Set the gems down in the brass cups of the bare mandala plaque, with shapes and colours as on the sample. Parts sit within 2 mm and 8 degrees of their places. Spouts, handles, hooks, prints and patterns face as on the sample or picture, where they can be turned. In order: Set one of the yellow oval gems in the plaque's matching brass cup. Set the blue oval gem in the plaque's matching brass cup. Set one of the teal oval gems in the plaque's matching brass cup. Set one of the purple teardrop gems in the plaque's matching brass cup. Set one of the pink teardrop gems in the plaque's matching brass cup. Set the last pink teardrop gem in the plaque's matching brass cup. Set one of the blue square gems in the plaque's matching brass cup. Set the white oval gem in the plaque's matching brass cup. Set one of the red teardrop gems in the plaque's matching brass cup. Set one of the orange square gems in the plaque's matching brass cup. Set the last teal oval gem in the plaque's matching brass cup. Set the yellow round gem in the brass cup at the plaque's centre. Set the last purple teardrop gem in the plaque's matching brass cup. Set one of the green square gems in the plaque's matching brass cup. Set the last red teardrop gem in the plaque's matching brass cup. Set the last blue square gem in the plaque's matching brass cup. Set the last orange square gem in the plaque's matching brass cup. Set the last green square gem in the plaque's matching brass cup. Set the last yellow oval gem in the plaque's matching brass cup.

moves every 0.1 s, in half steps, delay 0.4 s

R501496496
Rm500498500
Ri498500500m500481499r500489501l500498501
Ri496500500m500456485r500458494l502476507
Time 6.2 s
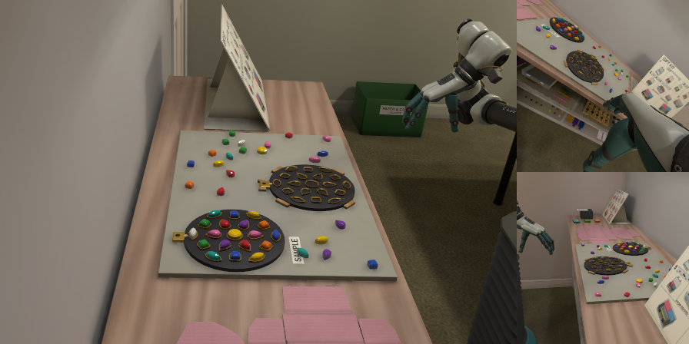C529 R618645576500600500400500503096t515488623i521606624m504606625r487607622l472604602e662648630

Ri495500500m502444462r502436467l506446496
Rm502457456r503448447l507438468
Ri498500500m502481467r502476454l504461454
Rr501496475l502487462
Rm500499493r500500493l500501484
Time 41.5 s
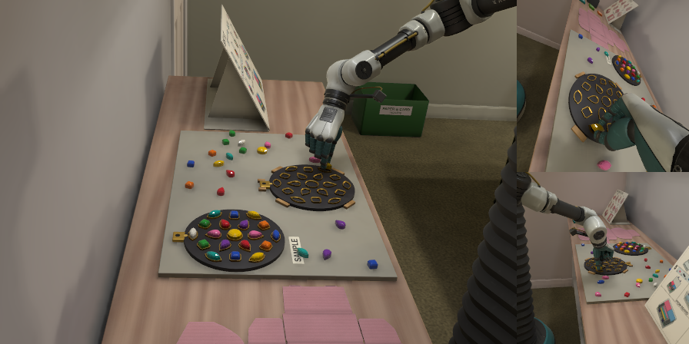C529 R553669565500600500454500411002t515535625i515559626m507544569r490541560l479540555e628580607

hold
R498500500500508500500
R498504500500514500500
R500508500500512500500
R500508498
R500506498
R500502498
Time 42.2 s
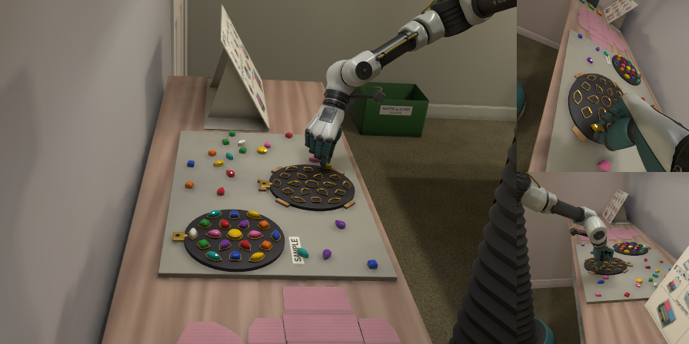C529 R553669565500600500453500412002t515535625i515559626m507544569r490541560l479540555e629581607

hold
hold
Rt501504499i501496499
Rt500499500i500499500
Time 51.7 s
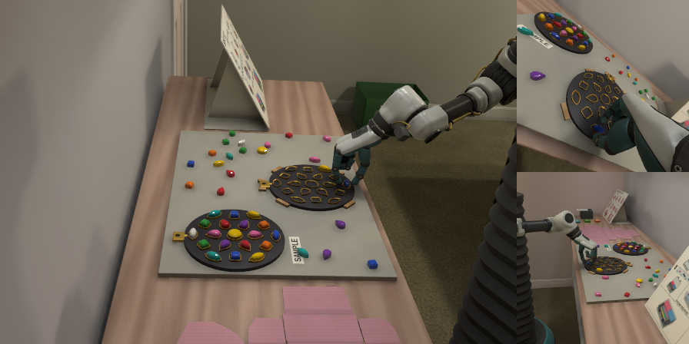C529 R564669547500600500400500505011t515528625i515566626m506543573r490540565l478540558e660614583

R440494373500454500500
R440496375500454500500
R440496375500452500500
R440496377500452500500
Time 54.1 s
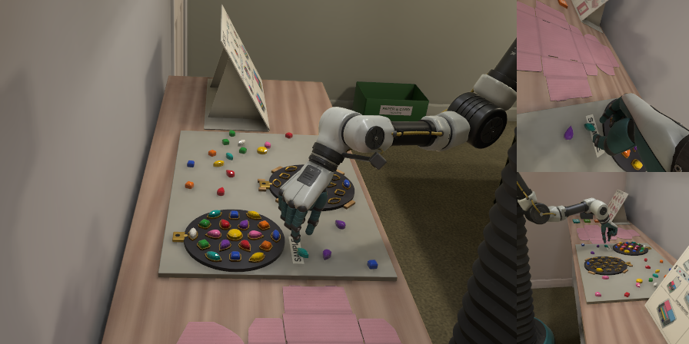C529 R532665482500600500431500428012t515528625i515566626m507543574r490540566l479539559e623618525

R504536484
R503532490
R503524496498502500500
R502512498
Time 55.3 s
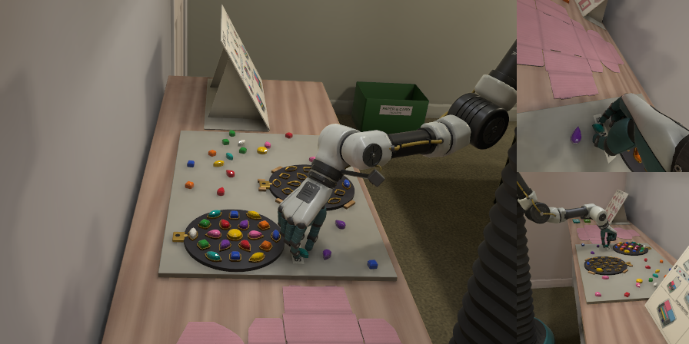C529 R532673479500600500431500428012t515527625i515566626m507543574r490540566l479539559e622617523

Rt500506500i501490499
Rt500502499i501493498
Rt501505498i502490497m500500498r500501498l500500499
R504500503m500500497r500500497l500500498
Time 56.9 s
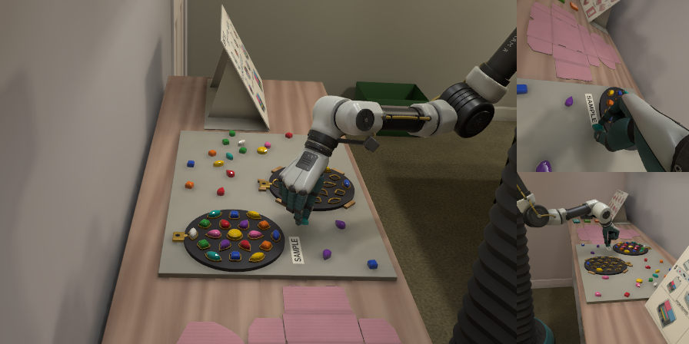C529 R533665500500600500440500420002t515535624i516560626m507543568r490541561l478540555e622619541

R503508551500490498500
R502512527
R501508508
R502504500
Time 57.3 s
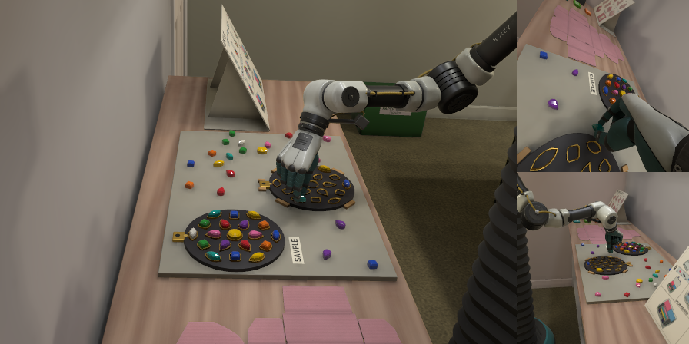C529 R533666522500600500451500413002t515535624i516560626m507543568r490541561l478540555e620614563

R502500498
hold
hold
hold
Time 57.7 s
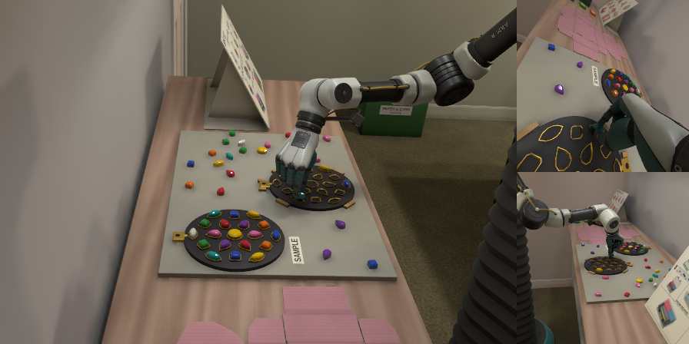C529 R533668527500600500454500411002t515535624i516560626m507543568r490541561l478540555e619611568

hold
hold
R501496496
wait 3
R500500500500502502500
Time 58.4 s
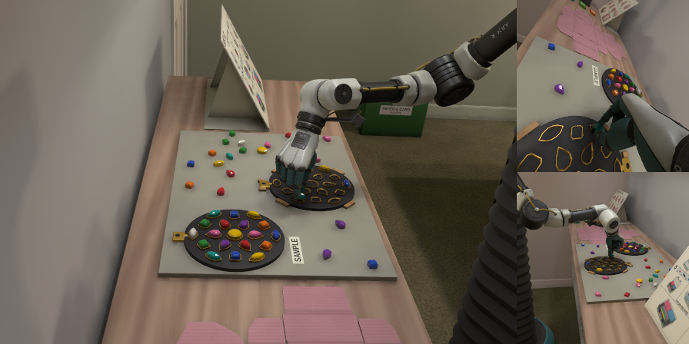C529 R533669527501600500454500411002t515535624i516560626m507543568r490541561l478540555e619611568

R500504502500504502500
R502508502
R502508500
R502504500
hold
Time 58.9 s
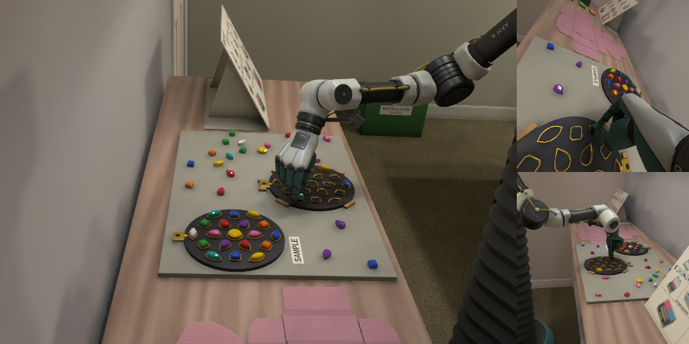C529 R533669527500600500453500412002t515535624i516560626m507543568r490541561l478540555e619611567

R502498500
hold
hold
R502498498
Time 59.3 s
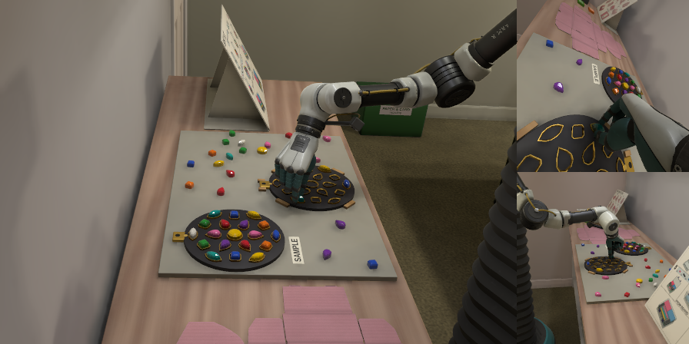C529 R533671527500600500452500412002t515535625i516560626m507543568r490541561l478540555e620612567

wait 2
R502500498t501505499i500495499r500501499
Rt500502500i500498500r500500499
Rt500499500i500501500r500499500
Rt500497500i500503500r500499501
Rt500495499i500505499
Rt500493500i499507499m500500502r500500502l500500502
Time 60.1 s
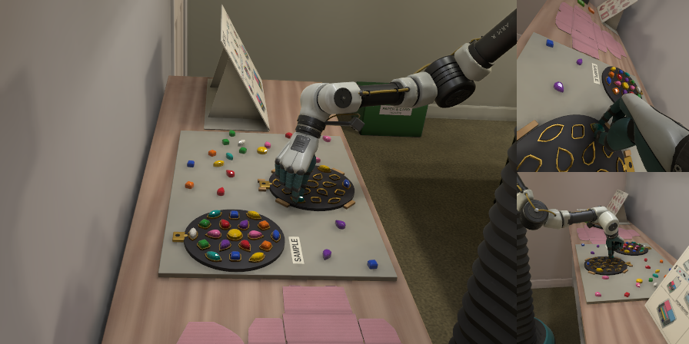C529 R533671528500600500452500412002t515535625i515560626m507543568r490541561l478540555e620612567

Rt500495500m500499503l501498503
Rt500498500i499503499m500499503r500500502
Ri500499500m499500502r500500502l500499503
R502488500m499500502r500500502l500500502
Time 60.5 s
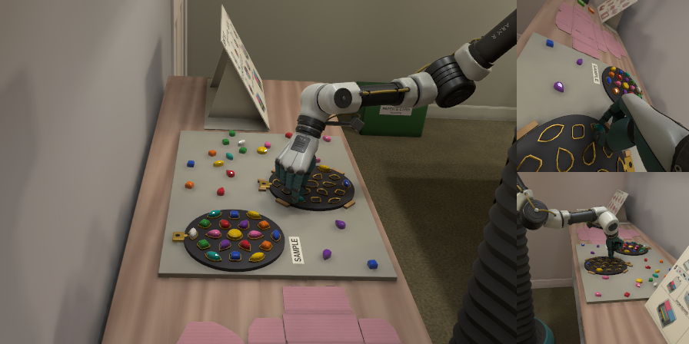C529 R533671528500600500452500412005t515532625i516561626m507543568r490540561l478540555e620612567

R504480497500502500500i500498500r500500502
R518470484500506500500m500500502r500500502
R539468467500510500500t500497500i500502500m500501502
R566474442500518500500
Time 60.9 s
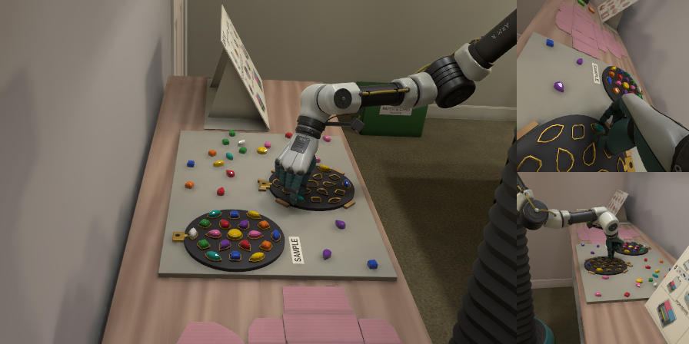C529 R533671527500600500452500412011t515529624i515567625m507543571r490540563l479539558e620612567

R585484427500524500500
R587492427500524500500
R571494439500520500500
R548496458500514500500
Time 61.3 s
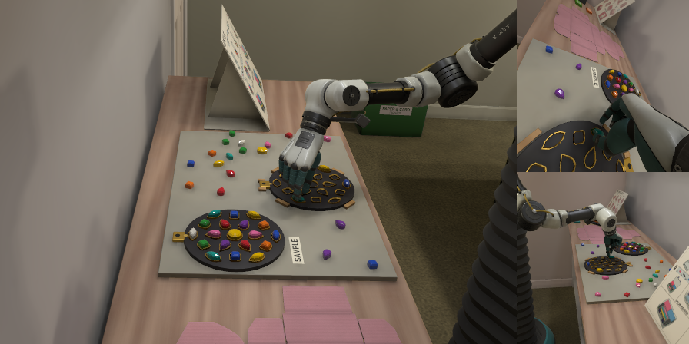C529 R536667525500600500449500414011t515528624i515566625m506543573r490540566l479539559e623613569

R530498472500508500500
R516498486500504500500
R507498491
hold
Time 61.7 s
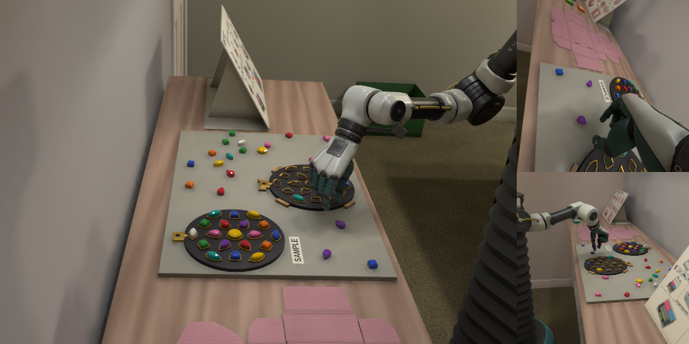C529 R552665512500600500436500423015t515525624i515568626m506543574r490540566l479539559e639621562

R503498496
hold
hold
R501512490500506500500
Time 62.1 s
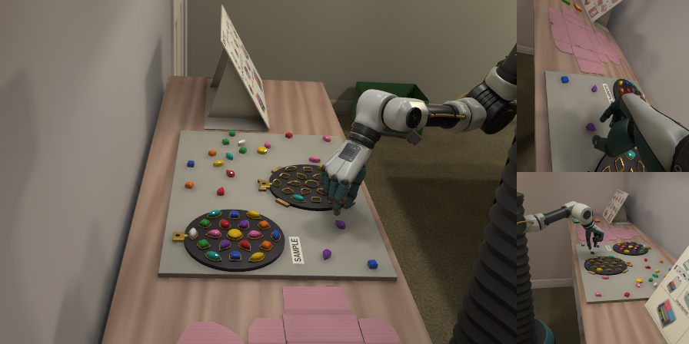C529 R556665508500600500433500426015t515525624i515568626m506543574r490540566l479539559e644623558

R503526480500510500500
R503536480500510500500
R502534486500506500500
R501524494
R500512498t500505500i500494500
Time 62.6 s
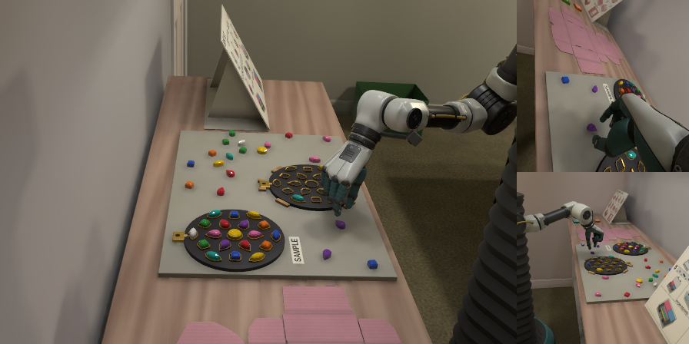C529 R556666507500600500432500426015t515525624i515568626m506543574r490540566l479539559e644624557

hold
R500500500t500505500i500494500
Rt500504500i501493499
Rt500504500i501493499
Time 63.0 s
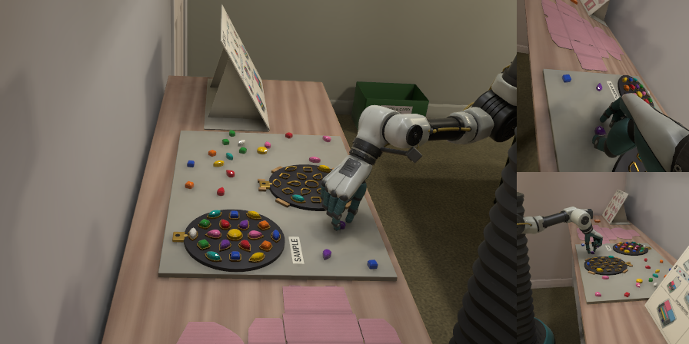C529 R556672505500600500429500430015t515525624i515568626m506543574r490540566l479539559e646625551

Rt500504500i501493499
R502500498t500500499i500498500
Rt501504498i501495498m500500499r500500499l500500499
R502498498m500500497r500500497l500501498
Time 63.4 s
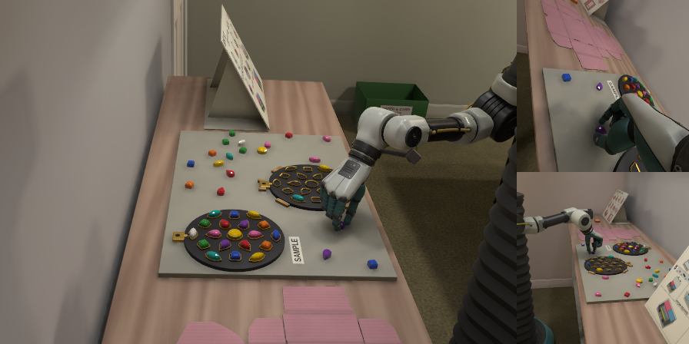C529 R556673505500600499429499430007t515531624i515563626m506543574r490540566l479539559e646625551

R502490500t501505499i501494498
R502478502502504500500t500505500m500500497r500500497l501500497
R498464518500516500500m500500497r500501498l500500498
R492456541500532500500t500505499i500496499m500500497r499501498
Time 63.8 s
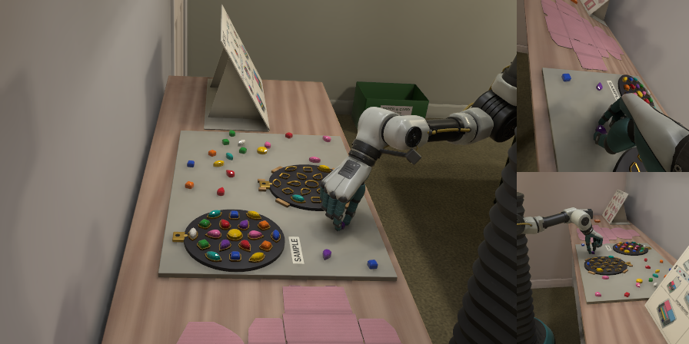C529 R556673505500600500429499430005t515532624i516561626m506543574r490540566l479539559e646625551

R486464575500554500500
R482480601500572500500
R481492614500584500500
R480496616500586500500
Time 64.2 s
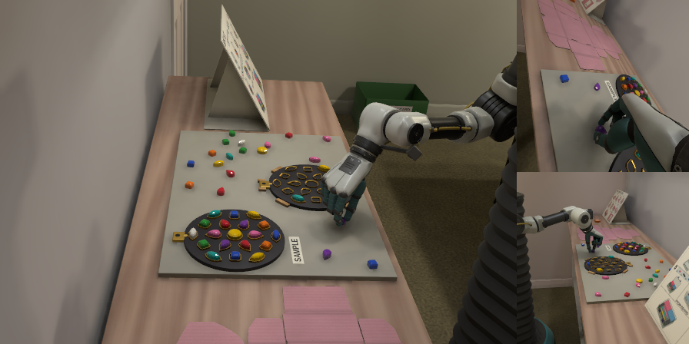C529 R556670506500600500426500433005t515532625i516560625m506544571r491540562l479539556e647625552

R480498616502588500500
R481498614502586500500
R483500599502576500500
R485504581502562500500
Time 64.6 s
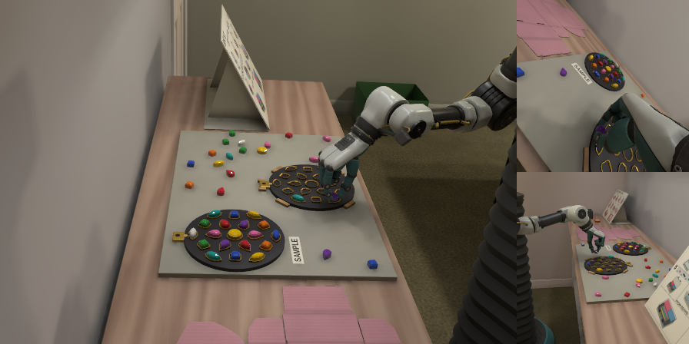C529 R553665524500600499404500471004t515532624i516560625m506544569r490541561l478540555e649622564

R491510553502542500500
R494512531502524500500
R498510512
R499506504500504498500
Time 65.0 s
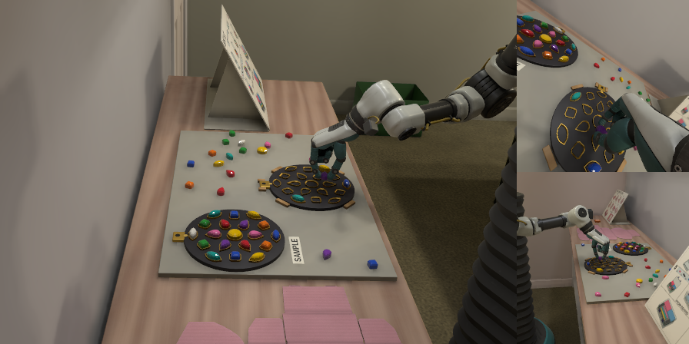C529 R549665546500600499404500526004t515532624i516560625m506544569r490541561l478540555e647619573

R500502498
R500500498
R500500498502500500500
R500498498
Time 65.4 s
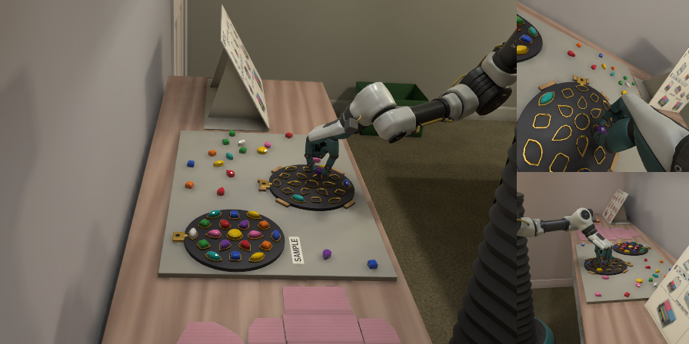C529 R547668554500600500411500546004t515532624i516560625m506544569r490541561l478540555e645618574

hold
hold
R501502496500504500500
R499506496500506500500
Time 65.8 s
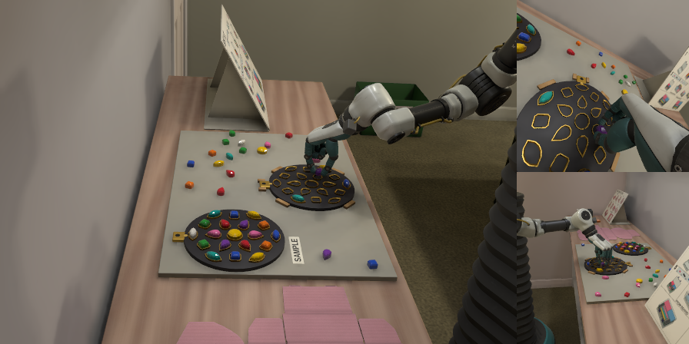C529 R547669555500600500411500546004t515532624i516560625m506544569r490541561l478540555e645618573

R499508496
R499508496
R500506498
R500504498
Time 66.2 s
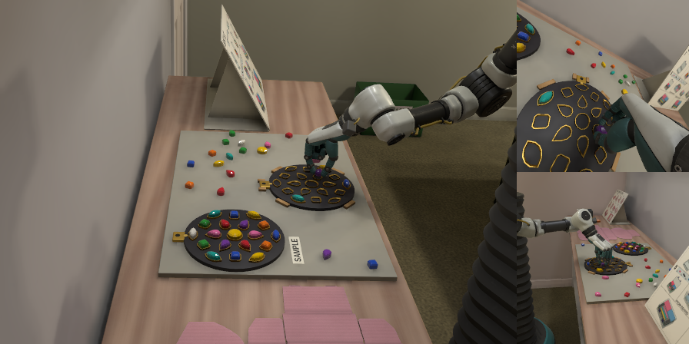C529 R547669554500600500412500548004t515532624i516560625m506544569r490541561l478540555e645618572

hold
hold
R502498498
hold
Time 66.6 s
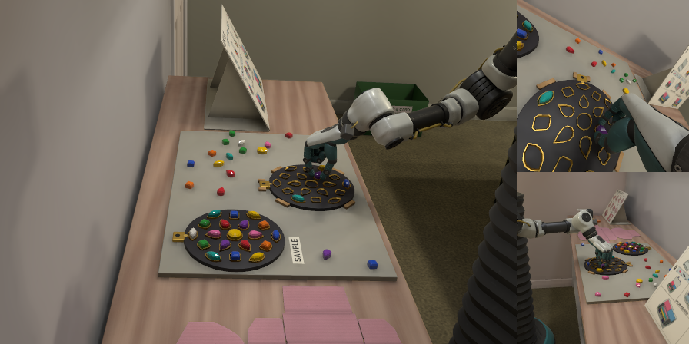C529 R547671554500600500413500549004t515532624i516560625m506544569r490541561l478540555e644619570

hold
hold
Rt501502500i500498500
Rt500501500i500499500
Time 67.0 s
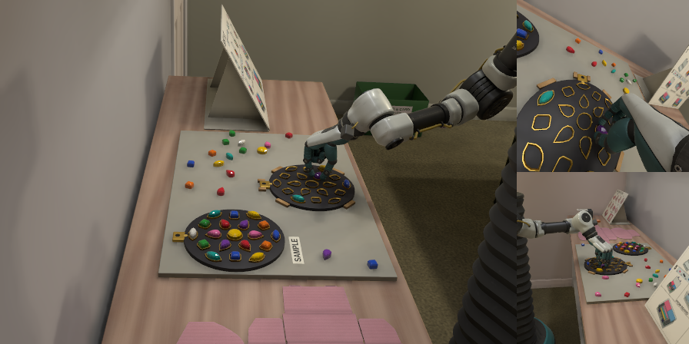C529 R547671554500600500413500548004t515532624i516560625m506544569r490541561l478540555e644619570

Rt500498500i500502500
Rt500496500i500504500
Rt500495500i500505500
hold
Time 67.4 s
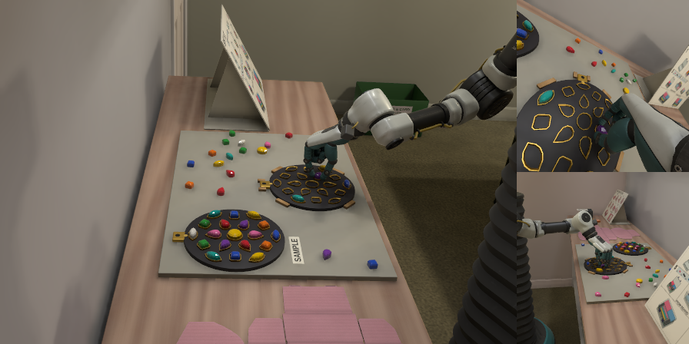C529 R547671554500600500413500548005t515532624i515560626m506544569r490541561l478540555e645619570

Rt500499500i499504500
Ri499504500
hold
hold
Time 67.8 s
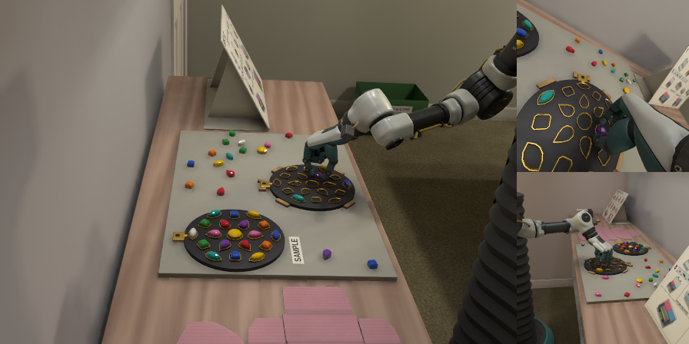C529 R547671554500600500413500549010t515528625i516563625m506544569r490541561l478540555e645619570

R500494498
R500486498
R500474498m500500502r500500501l500500501
R500456498r500500502l500500502
R500454498m500499503r500499503
R500470498i500499500m500499503r500499503
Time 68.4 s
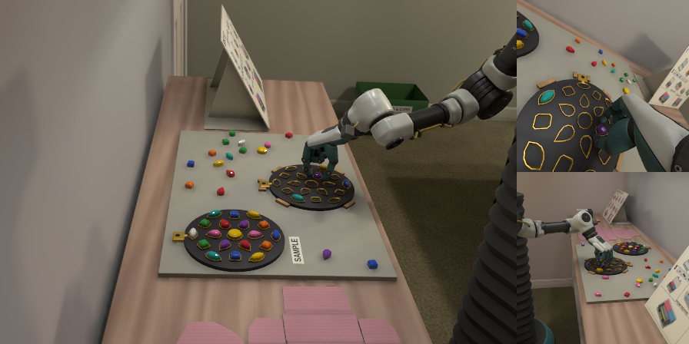C529 R547671554500600500413500549013t515527624i515567625m506544568r490541561l478540555e645619570

Rm500500502r500500502l501500502
Ri500499500m500500502r500500502
Rm500501502
hold
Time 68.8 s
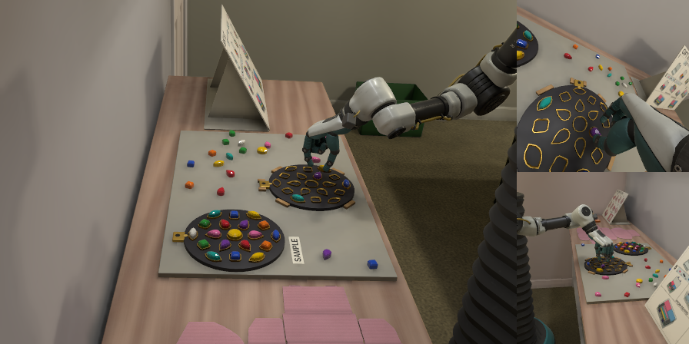C529 R547664554500600500413500548013t515527624i515567625m506543571r490540564l478540557e644618573

hold
Rl500499501
R500498500
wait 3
B502500498
B511500489
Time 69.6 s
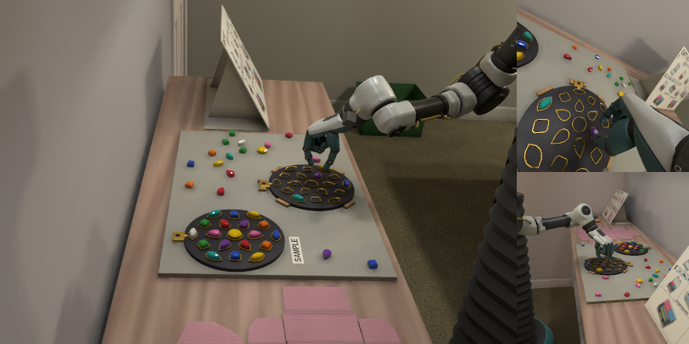C529 R547663554500600500413500548013t515527625i515567625m506543574r490540566l479539560e643618574

R499498496 B523499478
R493500493500500500500 B532498468
B537498463
B538498463
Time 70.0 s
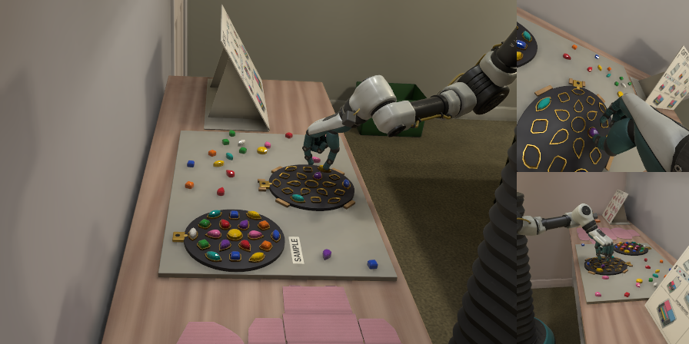C529 R547663555500600500413500549013t515527625i515567625m506543574r490540566l478539560e643618574

B534499468
B524499477
B511500488
hold
